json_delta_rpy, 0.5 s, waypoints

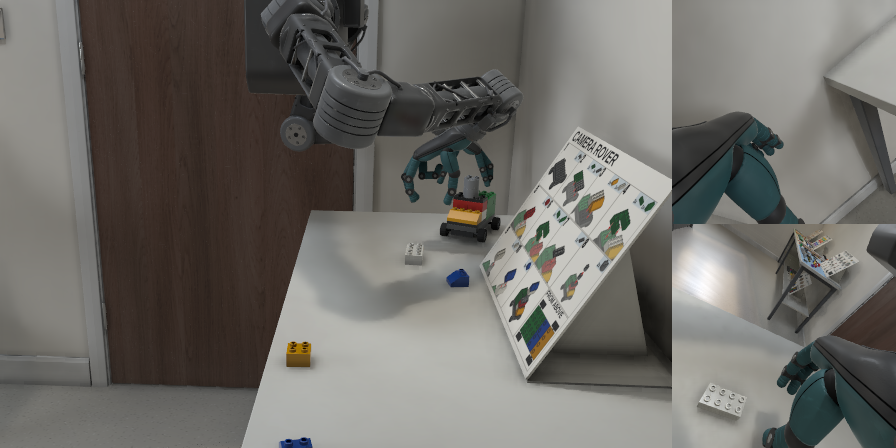R 300 -231 112, -1 0 -100, -99 16 1, 49, tips 15 15 124, 23 79 126, 7 78 126, -10 40 66. L 360 232 41, 1 0 -100, -100 0 -1, 96, tips 15 12 123, 21 -106 124, 4 -106 125, -13 -107 122. Base. Camera 359 -1556 449, -17 94 -29, 98 18 1

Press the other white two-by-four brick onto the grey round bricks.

{"right": {"position": {"x": -23.4, "y": -36.6, "z": -44.9}, "rotation": {"roll": -0.3, "pitch": 0.0, "yaw": 11.1}, "thumb": {"thumb_x": 0.1, "thumb_y": 0.1, "thumb_z": 0.0}, "index": {"index_x": 0.0, "index_y": -0.1, "index_z": 0.0}, "ring": {"ring_x": 0.0, "ring_y": 0.0, "ring_z": 0.1}}, "left": {"position": {"x": 0.0, "y": 0.1, "z": 0.1}}, "base": {"forward": 0.1, "left": 0.0, "turn_left": 0.0}}
